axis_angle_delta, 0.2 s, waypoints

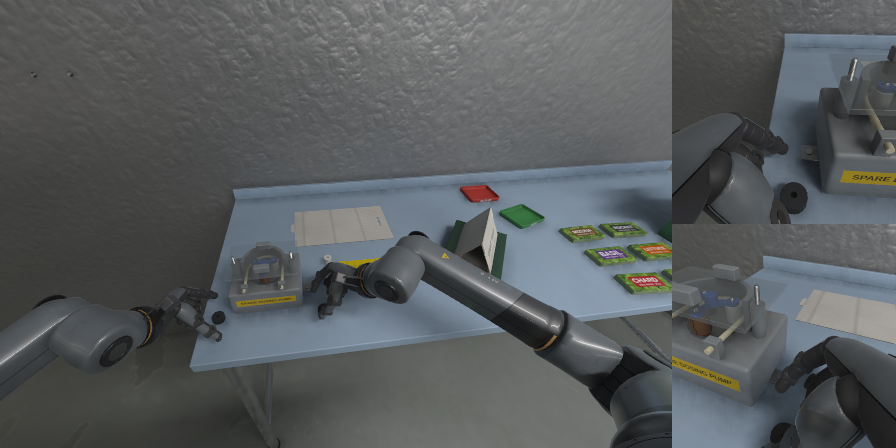R 495 -78 890, -3 53 -84, 100 -5 -7, 34, tips 17 12 124, 27 81 125, 6 44 75, -13 40 67. L 523 159 879, 7 -56 -82, -97 -25 8, 64, tips 17 8 123, 29 -101 125, 6 -43 75, -13 -40 66. Base. Head -14 39. Camera 133 -21 1405, 75 -19 -63, -25 -97 0

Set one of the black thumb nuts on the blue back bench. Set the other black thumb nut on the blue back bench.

right position: 0.8 -0.2 0.2; rotation: -0.79 -0.24 0.57 3.5; gripper: 3.8; thumb: 0.0 -0.3 0.0; index: 0.0 0.2 0.0; middle: 0.0 0.0 0.0; ring: 0.0 0.0 0.0
left position: 0.0 0.0 0.0; thumb: 0.0 0.0 0.0; index: 0.0 0.0 0.0; middle: 0.0 0.0 0.0; ring: 0.0 0.0 0.0
base: 0.0 0.0 0.0
head: 0.1 0.0
